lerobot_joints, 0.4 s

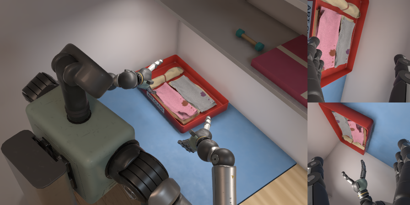R joints 11 50 -16 134 -57 -26 -64, 492 -117 222, 54 60 -59, -80 14 -59, 126, tips 0 -76 145, 23 74 147, 0 74 147, -23 74 147. L joints 21 45 -38 125 -4 -74 -117, 616 230 230, 84 11 -53, 53 6 85, 126, tips 0 75 145, 23 -74 146, 0 -74 147, -23 -74 146. Torso joints 795. Base. Camera -283 -606 1349, 50 47 -73, 69 -73 1
{"right_j1.pos": 11.4, "right_j2.pos": 50.0, "right_j3.pos": -16.5, "right_j4.pos": 133.7, "right_j5.pos": -57.0, "right_j6.pos": -26.3, "right_j7.pos": -64.0, "right_grip.pos": 100, "right_thumb_x.pos": 0.0, "right_thumb_y.pos": -75.8, "right_thumb_z.pos": 145.4, "right_index_x.pos": 23.0, "right_index_y.pos": 74.3, "right_index_z.pos": 146.8, "right_middle_x.pos": 0.0, "right_middle_y.pos": 74.3, "right_middle_z.pos": 146.9, "right_ring_x.pos": -23.0, "right_ring_y.pos": 73.9, "right_ring_z.pos": 146.8, "left_j1.pos": 21.0, "left_j2.pos": 45.4, "left_j3.pos": -37.8, "left_j4.pos": 125.0, "left_j5.pos": -3.5, "left_j6.pos": -74.5, "left_j7.pos": -117.4, "left_grip.pos": 100, "left_thumb_x.pos": 0.0, "left_thumb_y.pos": 75.4, "left_thumb_z.pos": 145.0, "left_index_x.pos": 23.0, "left_index_y.pos": -74.2, "left_index_z.pos": 146.5, "left_middle_x.pos": 0.0, "left_middle_y.pos": -74.3, "left_middle_z.pos": 146.6, "left_ring_x.pos": -23.0, "left_ring_y.pos": -74.2, "left_ring_z.pos": 146.3, "t1.pos": 795.3, "forward.pos": 0.0, "left.pos": 0.0, "turn_left.pos": 0.0}

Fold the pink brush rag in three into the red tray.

{"right_j1.pos": -2.3, "right_j2.pos": 54.7, "right_j3.pos": -3.5, "right_j4.pos": 136.9, "right_j5.pos": -53.4, "right_j6.pos": -17.9, "right_j7.pos": -68.1, "right_grip.pos": 100, "right_thumb_x.pos": 0.0, "right_thumb_y.pos": -75.2, "right_thumb_z.pos": 145.4, "right_index_x.pos": 23.0, "right_index_y.pos": 74.0, "right_index_z.pos": 147.0, "right_middle_x.pos": 0.0, "right_middle_y.pos": 74.1, "right_middle_z.pos": 147.1, "right_ring_x.pos": -23.0, "right_ring_y.pos": 72.9, "right_ring_z.pos": 146.9, "left_j1.pos": 39.1, "left_j2.pos": 54.8, "left_j3.pos": -64.3, "left_j4.pos": 129.6, "left_j5.pos": 9.4, "left_j6.pos": -78.5, "left_j7.pos": -110.1, "left_grip.pos": 100, "left_thumb_x.pos": 0.0, "left_thumb_y.pos": 75.5, "left_thumb_z.pos": 145.0, "left_index_x.pos": 23.0, "left_index_y.pos": -73.8, "left_index_z.pos": 146.7, "left_middle_x.pos": 0.0, "left_middle_y.pos": -74.2, "left_middle_z.pos": 146.7, "left_ring_x.pos": -23.0, "left_ring_y.pos": -73.2, "left_ring_z.pos": 146.7, "t1.pos": 796.1, "forward.pos": 0.0, "left.pos": 0.0, "turn_left.pos": 0.0}
